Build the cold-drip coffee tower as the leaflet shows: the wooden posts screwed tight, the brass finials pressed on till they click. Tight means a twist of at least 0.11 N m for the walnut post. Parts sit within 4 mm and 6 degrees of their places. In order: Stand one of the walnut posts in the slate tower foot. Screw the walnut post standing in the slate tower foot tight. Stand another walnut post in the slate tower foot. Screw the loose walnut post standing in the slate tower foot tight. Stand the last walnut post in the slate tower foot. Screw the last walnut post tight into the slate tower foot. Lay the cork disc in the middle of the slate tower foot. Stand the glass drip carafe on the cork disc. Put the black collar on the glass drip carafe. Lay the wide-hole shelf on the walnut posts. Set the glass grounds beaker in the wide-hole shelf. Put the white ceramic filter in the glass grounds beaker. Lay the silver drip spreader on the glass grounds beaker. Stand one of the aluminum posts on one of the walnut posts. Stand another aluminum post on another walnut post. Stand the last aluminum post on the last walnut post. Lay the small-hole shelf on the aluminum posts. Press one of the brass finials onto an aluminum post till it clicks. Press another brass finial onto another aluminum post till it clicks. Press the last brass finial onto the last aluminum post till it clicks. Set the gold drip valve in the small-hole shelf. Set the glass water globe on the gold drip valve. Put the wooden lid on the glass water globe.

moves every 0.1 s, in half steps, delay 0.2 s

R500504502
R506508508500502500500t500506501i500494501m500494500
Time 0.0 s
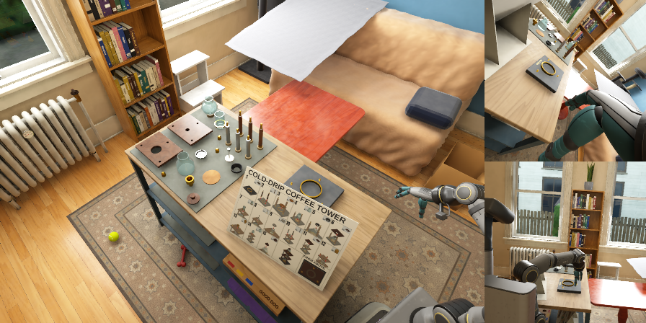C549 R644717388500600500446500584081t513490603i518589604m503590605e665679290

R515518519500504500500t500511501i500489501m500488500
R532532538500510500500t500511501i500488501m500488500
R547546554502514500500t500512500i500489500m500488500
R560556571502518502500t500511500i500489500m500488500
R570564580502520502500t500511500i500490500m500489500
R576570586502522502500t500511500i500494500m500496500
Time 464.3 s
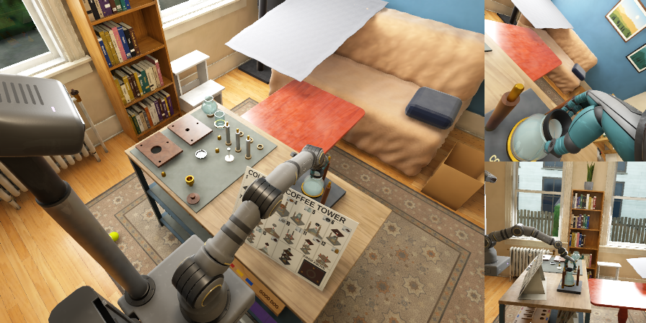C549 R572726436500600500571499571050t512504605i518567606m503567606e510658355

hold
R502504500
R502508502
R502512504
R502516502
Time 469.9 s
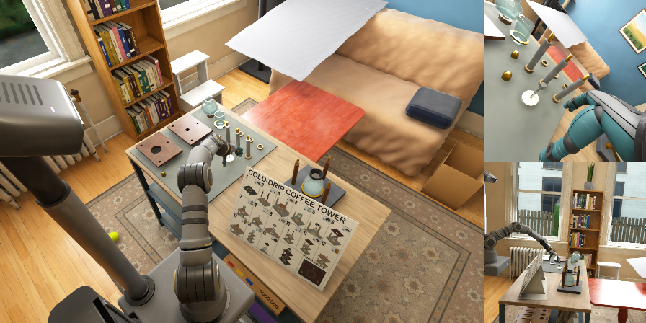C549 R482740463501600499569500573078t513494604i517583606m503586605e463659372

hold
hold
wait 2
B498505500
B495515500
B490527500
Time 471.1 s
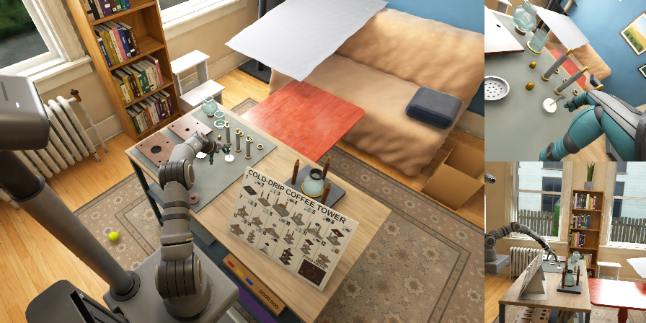C549 R463739468501600501568499573079t513494604i517584606m503586605e444661381

B475567500
B474568499
B474566499
R502502506 B476562499
B478556500
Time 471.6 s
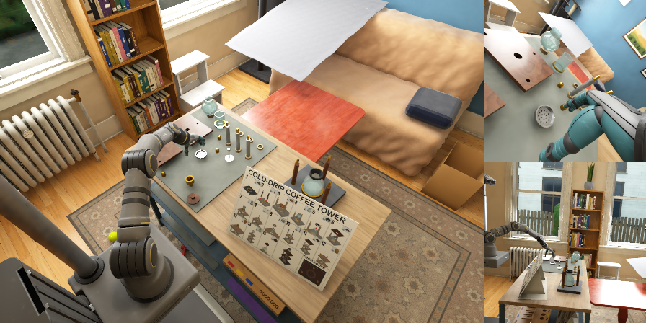C549 R433740484500600500569500573079t513494604i517584606m503586605e413662396

R504502506 B481549500
B484540500
R504502506 B489530500
B493519500
B497510500
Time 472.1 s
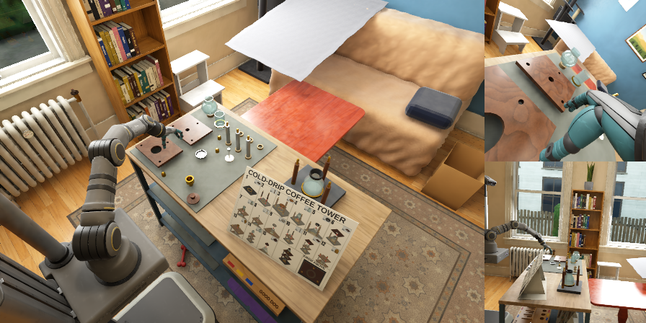C549 R408740494501600500569500573079t513494604i517584606m503586605e391662405

B501512499
B505524499
B508535499
B508536499
B506525499
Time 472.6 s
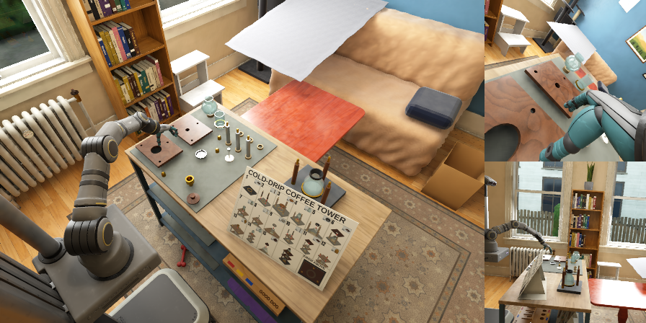C549 R402740500500600500569500572079t513494604i517584606m503586605e384663413

R504500502
hold
hold
hold
hold
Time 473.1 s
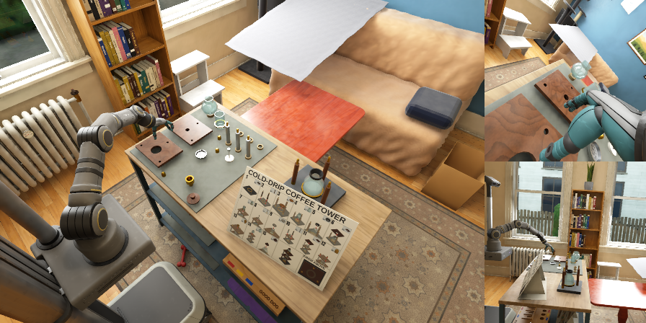C549 R397740508500600500569500572079t513494604i517584606m503586605e381662418

hold
hold
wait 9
R504504508
hold
hold
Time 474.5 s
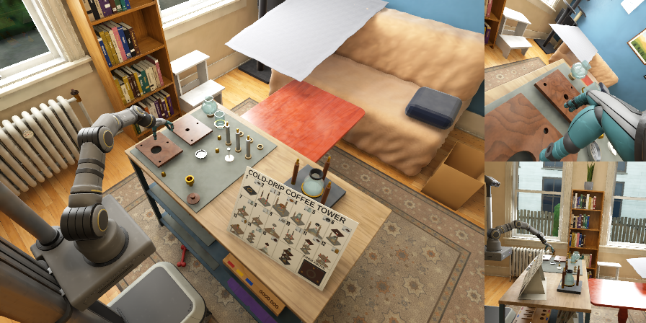C549 R397740508500600500569500572079t513494604i517584606m503586605e381663418

hold
hold
R502520502
R502536500
R504552498
R504560498
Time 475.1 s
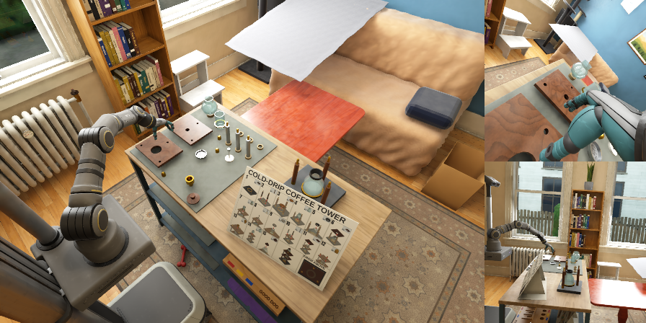C549 R397742508500600500569500572079t513494604i517584606m503586605e381664419

R506562498
R504564498
R504556502
R502546504500500502500
R502530504
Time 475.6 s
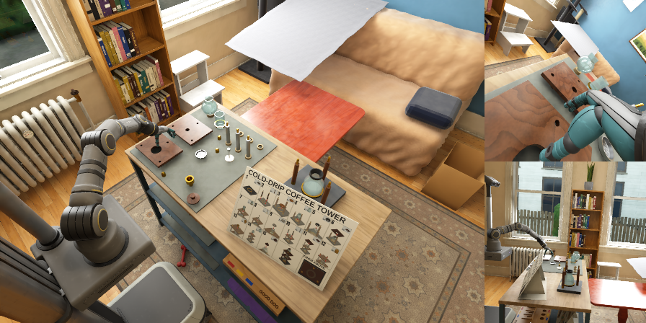C549 R398754507500600500569500572079t513494604i517584606m503586605e380670420

hold
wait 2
R502504506
hold
hold
Rt500505501m500497500
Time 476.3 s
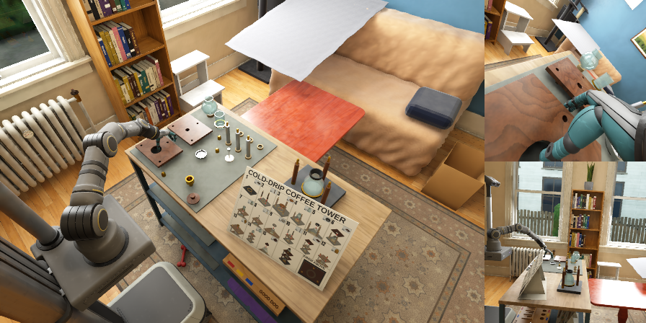C549 R398757507500600500569500572079t513494604i517584606m503586605e380672421

Rt500507501i500499500m500495500
Ri500499499m500495500
Rt500505500m500495500
Rt500504500m500495500
Rt499501500m500495500
Rt500498500i501508498m500495500
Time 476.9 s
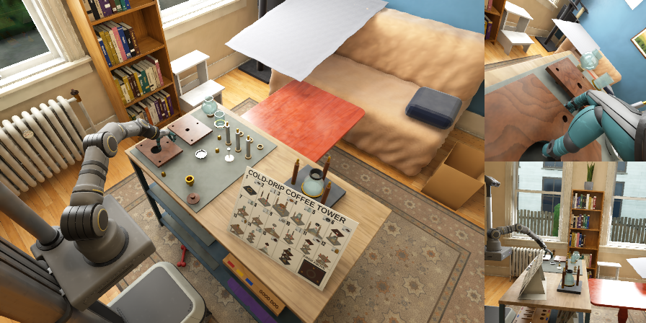C549 R398757506500600500569500572066t513501605i517580607m503579605e380672421

Rm500495500
Rm500495500
Rm500498500
Rt500510501i500494502m500497500
Rt501521500i499487503m500494499
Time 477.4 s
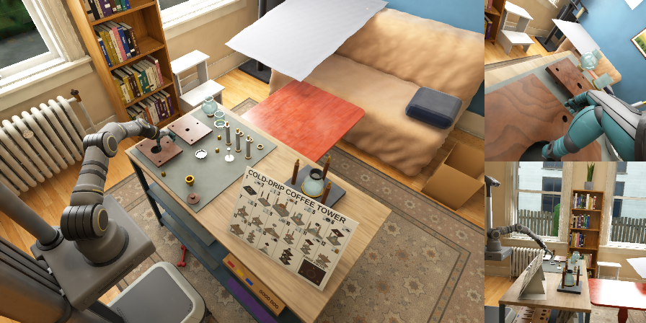C549 R398757507500600500569500572069t513499605i518587605m504573605e380672421

Rt501529498i499481503m500491498
Rm500490498
Ri500489501m500485498
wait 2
R502500506t500524497
R502494506
R504476504
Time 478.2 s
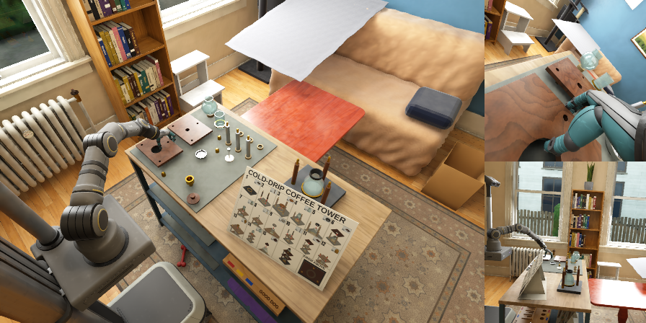C549 R398757507500600500569500572057t513505605i518576608m503574605e380672421

R508456498500502500500
R525434485500508500500
R542418468500516500500
R561410449500522500500
R571406436498528500500
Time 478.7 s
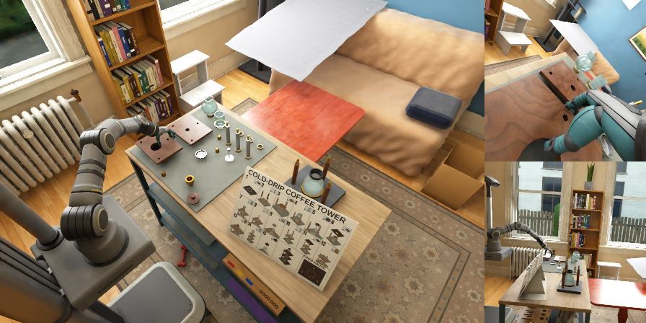C549 R400748504500600500571500570057t513505605i517576608m503574605e380664419

R578408428498530500500
R582408426498532500500
R584412424498532502500
R586412422498532502500
R588416420498534502500
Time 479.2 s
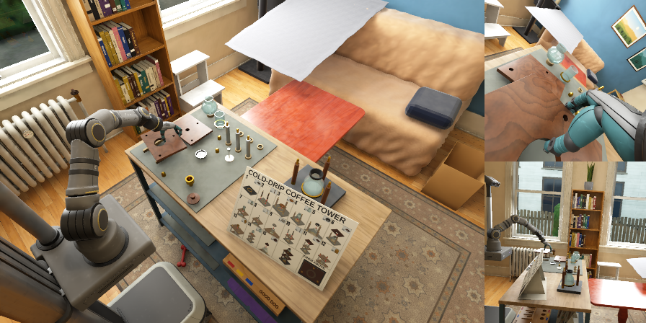C549 R414730490500600501584499555057t513505605i517576608m503574605e382646410

R586418418498534500500
R586420416498534500500
R586420416498534500500
R590422417498534500500t499524497i500491500m501486498
R590422417498534500500
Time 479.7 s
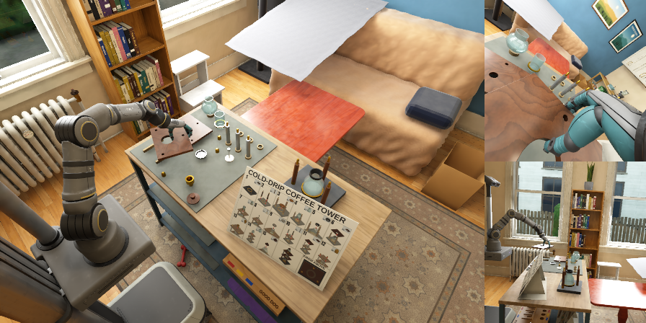C549 R431713474500600501594500535057t513505605i517576608m503574605e385634399

R590422417498532502500
R588422416498532502500
R590422417498532502500
R590422419498530500500
R590422419500530500500
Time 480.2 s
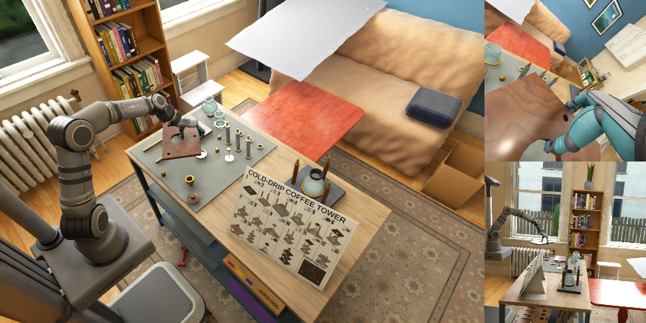C549 R448698457500600500599500513057t513505605i518575607m503574605e389628389

R590424420500530500500
R582430426500528500500
R573436436498524500500
R559452451498518500500
R542466466498512500500
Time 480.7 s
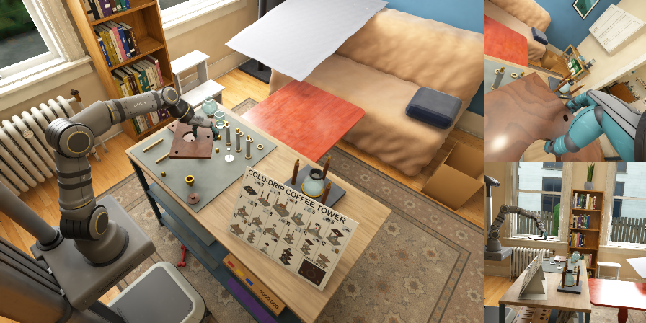C549 R464683441500600500600500493057t513505605i518575607m503574605e392625383

R525480481
R514490493500504500500
hold
hold
hold
